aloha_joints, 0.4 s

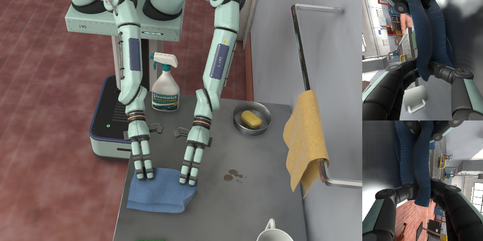R joints -46 93 -49 55 16 -14 37, 907 206 966, 88 28 -38, 39 1 92, 8, tips 0 -18 175, 15 9 180, -15 16 177. L joints 24 58 11 79 -29 -24 2, 910 345 965, 90 -15 -42, -42 3 -91, 7, tips 0 24 175, 15 -4 179, -15 -7 177. Torso joints 583. Camera 1562 323 2033, -64 -2 -77, -8 100 5
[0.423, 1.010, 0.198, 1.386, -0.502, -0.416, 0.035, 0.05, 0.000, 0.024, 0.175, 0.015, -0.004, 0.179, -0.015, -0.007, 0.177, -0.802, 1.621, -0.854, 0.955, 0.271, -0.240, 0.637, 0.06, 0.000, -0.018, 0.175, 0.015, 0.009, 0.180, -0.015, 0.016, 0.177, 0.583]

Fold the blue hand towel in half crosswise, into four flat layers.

[0.431, 1.074, 0.221, 1.294, -0.537, -0.444, 0.052, 0.00, 0.000, 0.018, 0.174, 0.015, 0.005, 0.174, -0.015, -0.002, 0.174, -0.756, 1.701, -0.936, 0.817, 0.331, -0.228, 0.630, 0.00, 0.000, -0.011, 0.173, 0.015, -0.005, 0.174, -0.015, 0.011, 0.175, 0.583]
